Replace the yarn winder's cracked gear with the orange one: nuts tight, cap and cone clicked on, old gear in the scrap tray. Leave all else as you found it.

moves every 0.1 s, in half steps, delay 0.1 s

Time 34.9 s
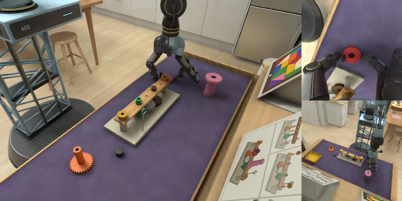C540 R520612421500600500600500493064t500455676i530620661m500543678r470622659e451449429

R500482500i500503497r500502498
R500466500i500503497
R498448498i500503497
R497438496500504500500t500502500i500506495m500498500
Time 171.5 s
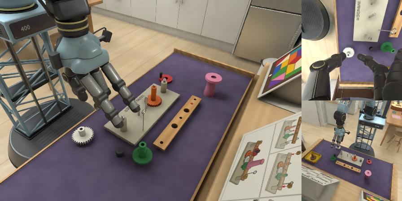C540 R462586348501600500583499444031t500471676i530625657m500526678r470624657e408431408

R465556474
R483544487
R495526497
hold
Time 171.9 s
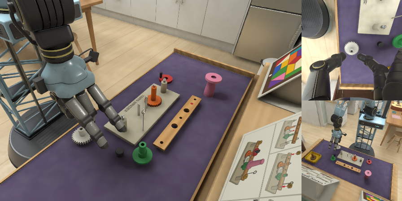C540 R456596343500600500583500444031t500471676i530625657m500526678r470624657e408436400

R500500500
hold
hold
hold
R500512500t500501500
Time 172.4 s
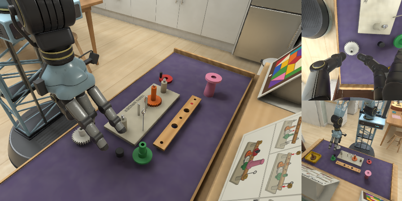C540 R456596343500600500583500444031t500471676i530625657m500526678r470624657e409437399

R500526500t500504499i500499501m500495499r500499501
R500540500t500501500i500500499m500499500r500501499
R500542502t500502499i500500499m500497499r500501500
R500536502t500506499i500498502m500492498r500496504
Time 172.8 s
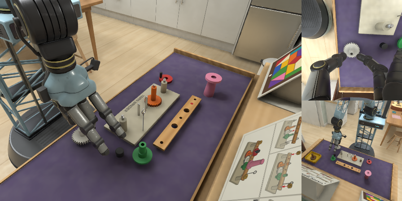C540 R456602343500600500583500444027t500473675i530623659m500524677r470624657e411439397

R502522500t500500501i500503497m500501501r500499500
R500510500t500499501i500504497
Ri500505496r500504496
Rr500505496
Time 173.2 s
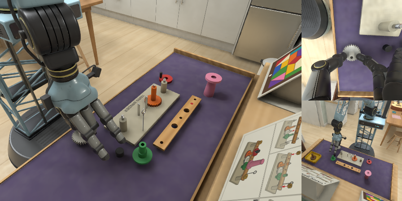C540 R456606343500600500583500444026t500474676i530623659m500524678r470620661e413442394

Rt500502500m500498500
Rt500505500i500501499m500495500
Rt500505500m500495500
Rt500505500m500495500
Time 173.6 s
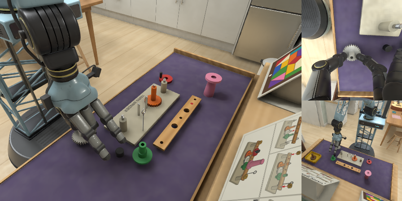C540 R456606343500600500583500444020t500477676i530623659m500521678r470625657e413442394

Rt500502500m500498500
Rt500504499i500501499m500494498r500499501
Rt500508497i500498502m500488495r500496504
Rt500512496i500494505m500482493r500492506
Rt500511496i500491507m500484494r500492507
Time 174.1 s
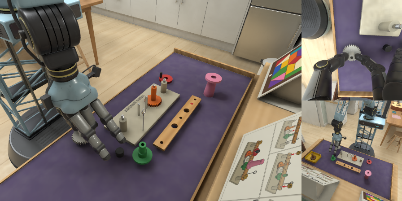C540 R456606343500600500583500444013t500480676i530621660m500517677r470622659e413442394

Rt500511496i500491507m500484494r500492506
Ri500494504r500492506
Ri500497502r500492506
Rr500497502
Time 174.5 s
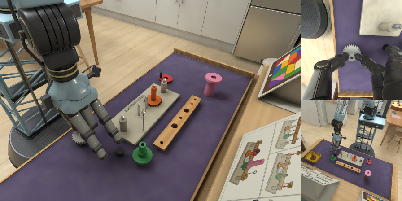C540 R456606343500600500583500444012t500481675i530610669m500517677r470611668e413442394

R500498500
R500484500
R502466502i500502499r500499500
R512440508r500498501
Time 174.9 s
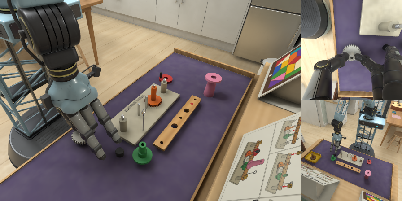C540 R456604343500600500583500444012t500481675i530606672m500517677r470608670e412440396

R523422516r500497502
R542418529r500495503e486464549
R556428539e494470548
R569444547r500499501
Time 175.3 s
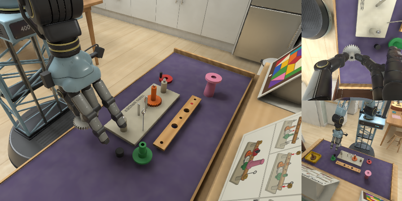C540 R460591347501600500583499444012t500481675i530608671m500517677r470605672e409434403

R578458553500500500500r500499500
R583474558r500500499
R585486558500500498500r500502499
R588496560r500498501
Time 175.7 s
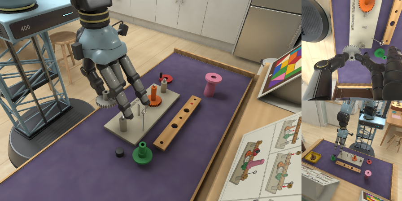C540 R478582358501600499583499444012t500481675i530608670m500517677r470602673e414432413

R586504560
R581516557500500498500r500500499
R574526550r500500499
R553528535r500498501
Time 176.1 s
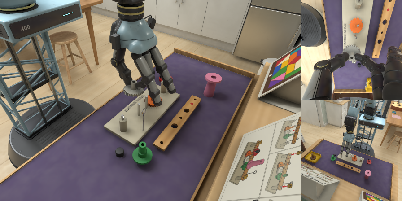C540 R493583369501600499583498444012t500481675i530608670m500517677r470600674e422434415

R530528521r500495502
R510518508r500495502
hold
hold
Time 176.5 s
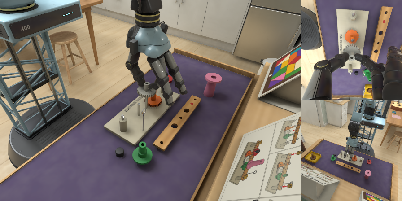C540 R501588374501600499583498444012t500481675i530608670m500517677r470596676e428437416

hold
hold
R500504500
R500508500
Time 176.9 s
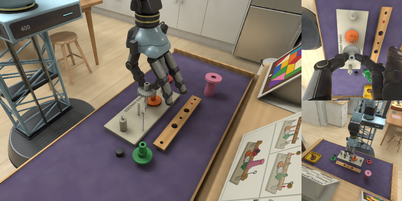C540 R501589374502600499583498444012t500481675i530608670m500517677r470595676e428437415

R500512500
R500512500
R498512500
R498512500
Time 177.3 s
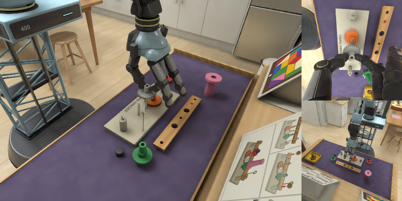C540 R501591374502600499583498444012t500481675i530608670m500517677r470595676e429438415

R500508500
hold
hold
hold
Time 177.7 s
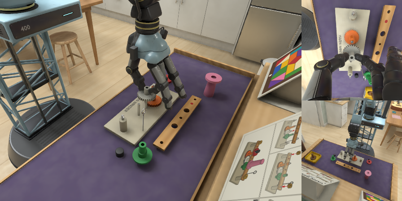C540 R501592374502600499583498444012t500481675i530608670m500517677r470595676e430439414

R500514500
R500530500
R500542500
R500544500
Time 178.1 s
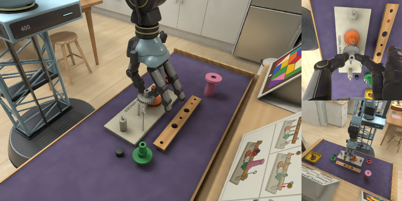C540 R501597374502600499583498444012t500481675i530608670m500517677r470595676e432441413

R500536500
R500526500t500508497m500488496r500499500
R498512500t500503499m500496499r500499500
Rt500499500m500501500r500501500
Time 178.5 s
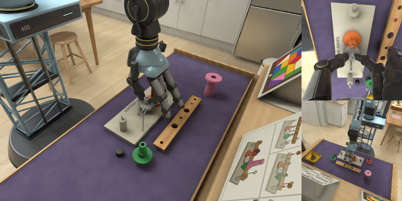C540 R501603374502600499583498444013t500481675i530608670m500517678r470594676e435444411

Rr500501500
Rt500499500
Rt500499500m500500499
Rt500497500m500503500
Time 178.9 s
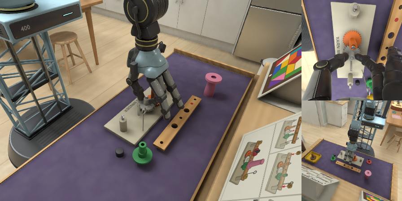C540 R501603374502600499583498444016t500479676i530608670m500519678r470596676e435444411

Rt500494500i500505496m500505500r500509495
Ri500509494r500519489
Rt500497500i500513490r500520488
Ri500511491r500518488
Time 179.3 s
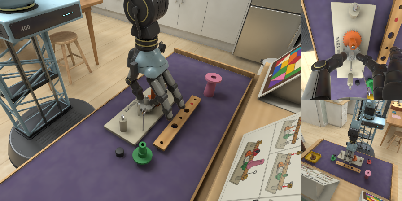C540 R501603374502600499583498444025t500474676i530613666m500523678r470608669e435444411

Ri500508493r500511492
Ri500505496r500508494
hold
Rr500502498
R500496500
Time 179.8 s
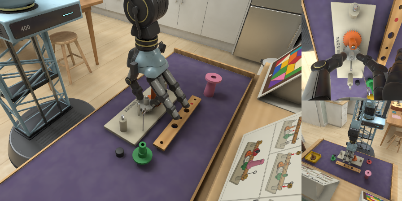C540 R501603374502600499583498444026t500474676i530624657m500524678r470624658e435444411

R500482500r500502498
R500462498t500498500m500502500
R500442490t500497500m500503500
R500430476
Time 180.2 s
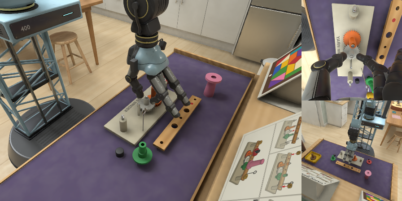C540 R501598374502600499583498444028t500473676i530624657m500525678r470622659e432441413

R499432447
R498440419r500503497
R496458399502500502500
R497472391
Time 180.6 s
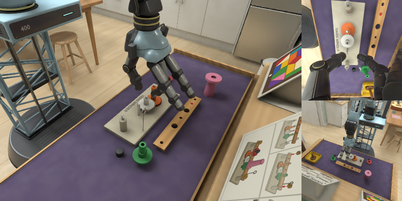C540 R500586364502600498583497444032t500471676i530624657m500526678r470623659e427439412

R496488387500500502500
R496498385500500502500
R495516391
R497530403
